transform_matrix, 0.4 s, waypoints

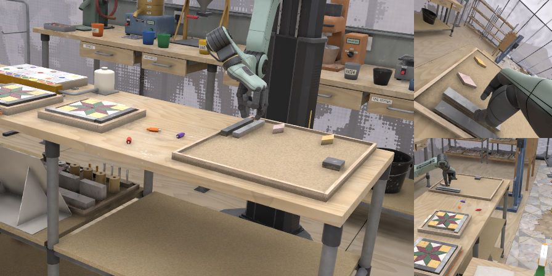R 442 240 72, -1 3 -100, -22 97 3, 16, tips 19 32 149, 20 81 150, 8 52 90, -13 49 80. Base. Camera 1836 1290 535, -71 -63 -31, -68 73 8
matrix: -0.975 -0.221 -0.008 0.442 -0.222 0.975 0.031 0.240 0.001 0.031 -1.000 0.072; gripper: 0.016; thumb: 0.019 0.032 0.149; index: 0.020 0.081 0.150; middle: 0.008 0.052 0.090; ring: -0.013 0.049 0.080
base: 0.000 0.000 0.000

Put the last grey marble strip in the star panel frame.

matrix: -0.975 -0.220 -0.044 0.440 -0.224 0.960 0.170 0.247 0.005 0.176 -0.984 0.048
